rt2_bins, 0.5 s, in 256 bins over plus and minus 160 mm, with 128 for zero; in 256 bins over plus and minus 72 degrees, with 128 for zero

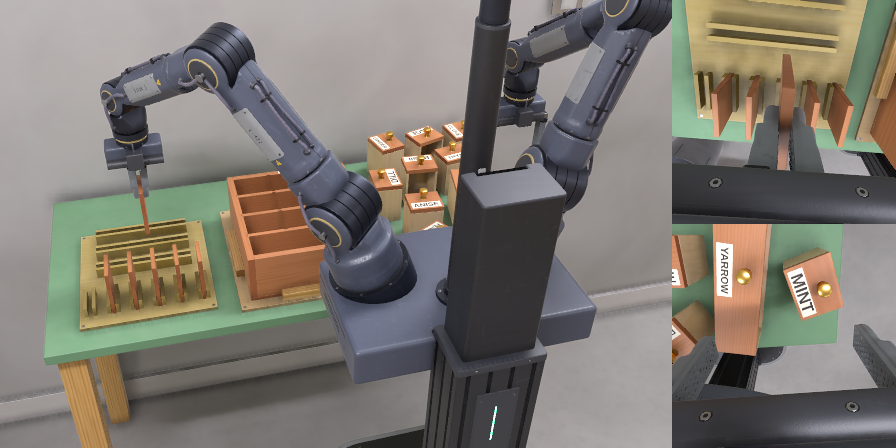R 320 -256 245, 0 0 -100, 1 -100 0, 110. L 380 550 230, 0 0 -100, 0 -100 0, 8. Base. Camera -1039 509 1147, 78 -21 -59, -26 -97 0

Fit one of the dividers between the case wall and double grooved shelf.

0 128 128 128 128 128 128 0 168 42 128 128 128 127 255 128 128 128
